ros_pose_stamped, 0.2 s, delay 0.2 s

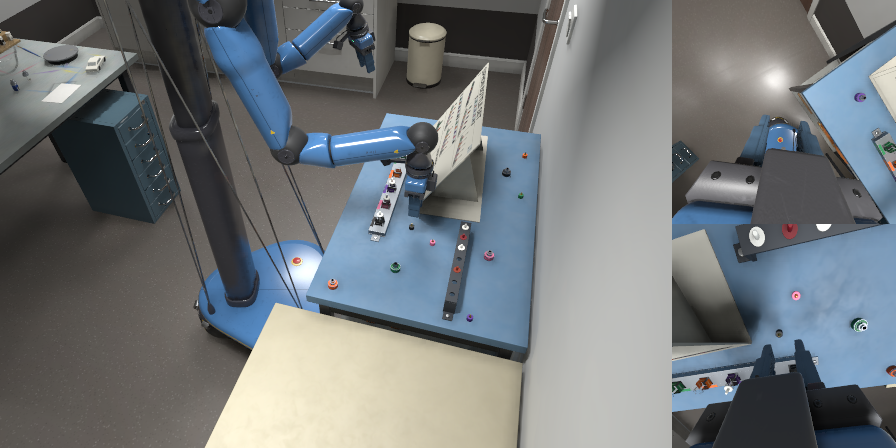R 503 -240 143, 0 1 -100, -27 -96 -1, 30. L 377 379 228, 22 12 -97, 48 -88 0, 40. Base. Camera 370 -1219 1067, -6 70 -71, 100 4 -4
right_pose: {position: {x: 0.5028, y: -0.2397, z: 0.1432}, orientation: {x: -0.991, y: 0.135, z: 0.000, w: 0.003}}
right_gripper: {position: 0.0305}
left_pose: {position: {x: 0.3772, y: 0.3786, z: 0.2284}, orientation: {x: -0.962, y: -0.244, z: -0.121, w: 0.030}}
left_gripper: {position: 0.0405}
base: {forward: 0.0000, left: 0.0000, turn_left: 0.000}

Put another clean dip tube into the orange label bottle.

right_pose: {position: {x: 0.5750, y: -0.3082, z: 0.1446}, orientation: {x: -0.991, y: 0.135, z: -0.002, w: 0.000}}
left_pose: {position: {x: 0.3774, y: 0.3784, z: 0.2283}, orientation: {x: -0.962, y: -0.244, z: -0.121, w: 0.031}}
base: {forward: 0.0001, left: 0.0002, turn_left: 0.000}
